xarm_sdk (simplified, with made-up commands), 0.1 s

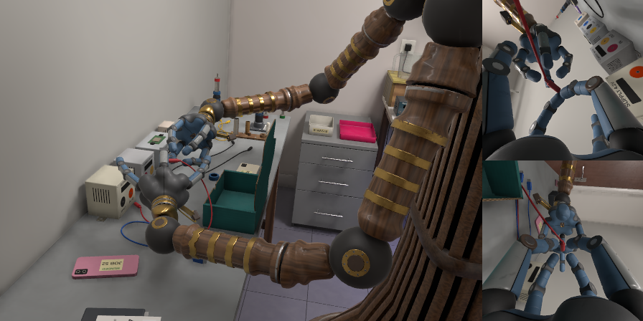R 646 -22 979, 9 98 -15, 66 6 75, 29, tips 0 -24 179, 24 0 179, 0 24 179, -25 0 179. L 679 19 974, 31 -93 18, 6 -17 -98, 0, tips 0 7 162, 116 0 176, 0 -8 162, -117 0 177. Base. Camera 330 1024 1465, 13 -90 -42, -99 -16 5
right.set_servo_cartesian([645.9, -21.7, 979.4, 101.6, -40.3, 167.5])
right.set_gripper_position(126)
right.move_thumb(0.0, -24.5, 178.8)
right.move_index(24.1, 0.0, 179.0)
right.move_middle(-0.3, 24.1, 179.1)
right.move_ring(-24.7, 0.2, 179.4)
left.set_servo_cartesian([678.7, 19.4, 974.5, -79.8, 0.0, -161.7])
left.set_gripper_position(0)
left.move_thumb(0.0, 7.0, 162.4)
left.move_index(116.0, 0.0, 176.4)
left.move_middle(-0.1, -7.7, 162.5)
left.move_ring(-116.7, 0.1, 176.5)
base.move(0.0, 0.0, 0.0)

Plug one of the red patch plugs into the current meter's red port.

right.set_servo_cartesian([648.7, -1.4, 976.0, 101.6, -40.5, 167.8])
right.move_thumb(0.0, -24.2, 178.5)
right.move_index(23.8, 0.0, 178.8)
right.move_middle(-0.6, 24.3, 179.0)
right.move_ring(-24.4, 0.1, 179.3)
left.set_servo_cartesian([679.0, 19.7, 974.3, -79.7, 0.0, -161.7])
left.move_thumb(0.0, -10.9, 145.3)
left.move_index(115.6, 0.0, 176.6)
left.move_middle(-0.1, 19.3, 134.5)
left.move_ring(-116.9, 0.1, 176.4)
